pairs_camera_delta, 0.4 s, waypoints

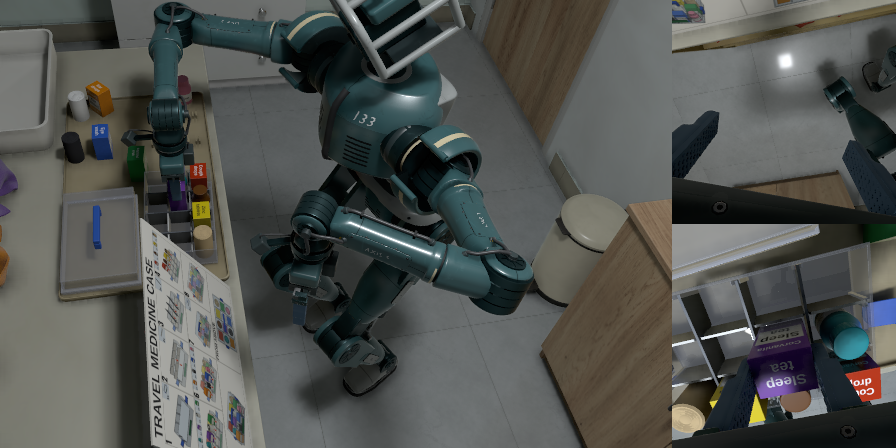R -352 -84 1458, -9 63 77, -17 -78 61, 47. L -51 118 1174, -9 63 77, 20 -75 63, 110. Base. Camera 2008, 9 -63 -77

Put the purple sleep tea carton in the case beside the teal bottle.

R: position x=-2 y=+17 z=+21 rotation rx=-0.1 ry=+0.1 rz=+0.1 grip=+15 | L: position x=+0 y=+0 z=+0
